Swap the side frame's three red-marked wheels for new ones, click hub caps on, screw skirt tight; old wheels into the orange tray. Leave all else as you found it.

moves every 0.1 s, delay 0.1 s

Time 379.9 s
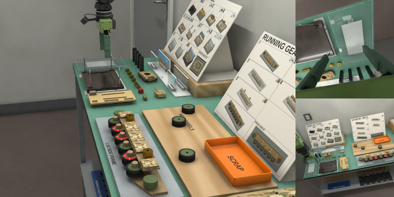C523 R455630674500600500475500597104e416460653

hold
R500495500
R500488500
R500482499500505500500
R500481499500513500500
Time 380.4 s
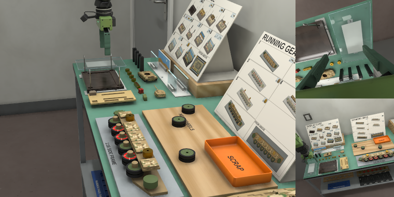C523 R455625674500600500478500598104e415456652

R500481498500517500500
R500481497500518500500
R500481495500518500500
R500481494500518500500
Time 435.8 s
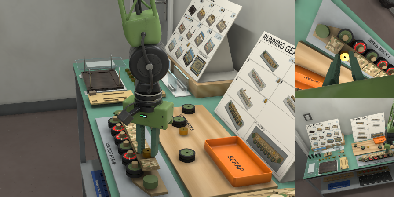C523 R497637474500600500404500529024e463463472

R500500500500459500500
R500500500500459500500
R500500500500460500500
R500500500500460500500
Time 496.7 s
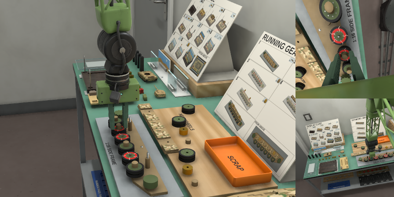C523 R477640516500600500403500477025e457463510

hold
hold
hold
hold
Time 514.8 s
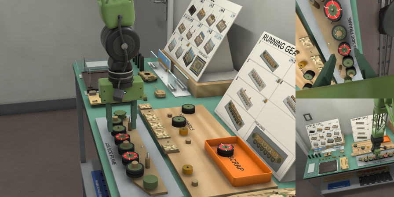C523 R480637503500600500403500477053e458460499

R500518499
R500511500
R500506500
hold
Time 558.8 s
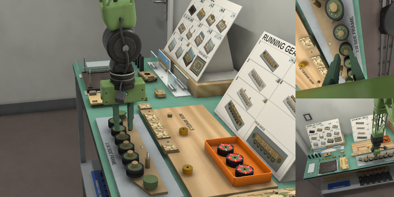C523 R483634507500600500403500477025e457458502

R527497536
R529499539
R529500540500500500500
R529500540
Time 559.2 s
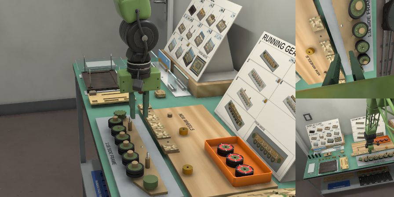C523 R495633523500600500403500477025e456462512

R529501540
R530501540
R528504538
R525509535
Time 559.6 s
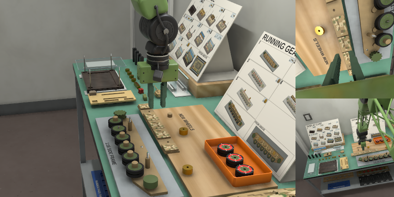C523 R508633541500600500403500477025e456470522

R520514526
R512517516
R506515507
R502510502
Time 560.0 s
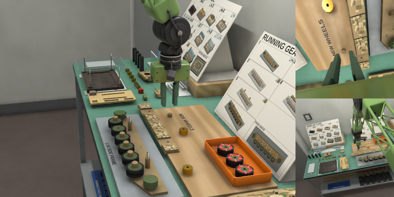C523 R515640550500600500403500477025e458480527

R500505500
R500502500
hold
hold
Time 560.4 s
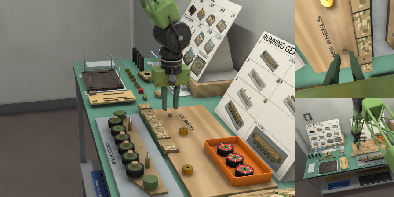C523 R515642551500600500403500477025e458481527

hold
R500505499
R500510499
R500512500
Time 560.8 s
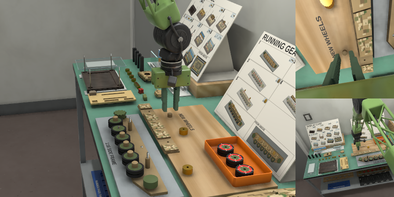C523 R515643551500600500403500477025e459481527

R499511500
R500509500
R500505500
R500502500
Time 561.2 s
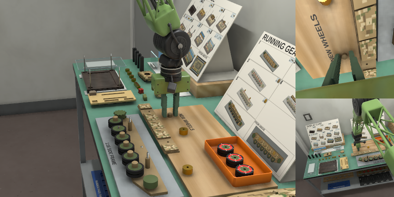C523 R515648551500600500403500477025e460486528

hold
hold
R500500500500500500475
hold
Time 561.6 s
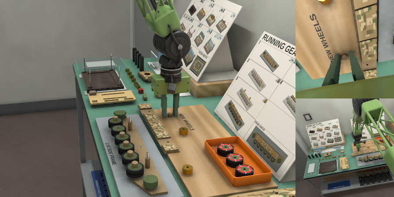C523 R515648551500600500403500477025e460486528

hold
hold
hold
hold
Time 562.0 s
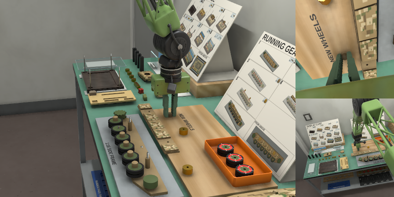C523 R515648551500600500403500477014e460486528

R500495500
R500487500
R498478499
R495471495
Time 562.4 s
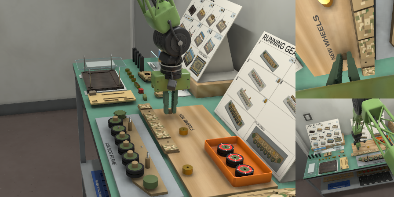C523 R515644551500600500403500477014e459483527

R486471487
R475478477
R467489470
R463496466
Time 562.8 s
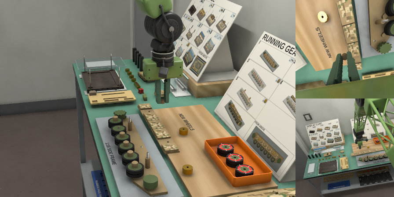C523 R507633543501600500403501477014e455470523

R461499465
R461500464
R462501464
R463502466
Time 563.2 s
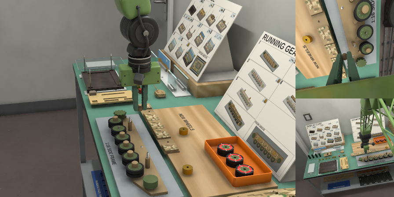C523 R488633526501600500403501477014e454460514

R469504471
R477509480
R487511489
R495509495
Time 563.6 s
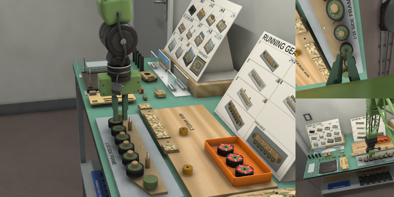C523 R477636516500600500403500477014e455460509

R499505499
hold
hold
hold
R501501499
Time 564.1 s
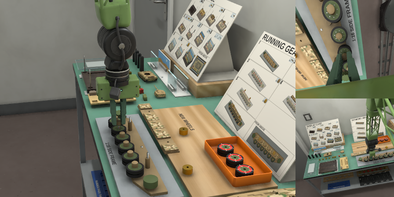C523 R477638516500600500403500477014e456461509

R501502499
R500503500
R500504500
R500505500
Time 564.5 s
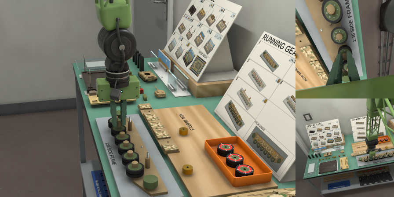C523 R477639516500600500403500477014e456462509

R500505500
R500505500
R500505500
R500504500
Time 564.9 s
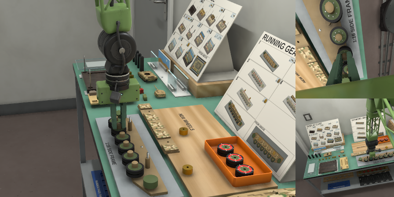C523 R477641516500600500403500477014e457464510

R500505500
hold
hold
R500502500
R500500500
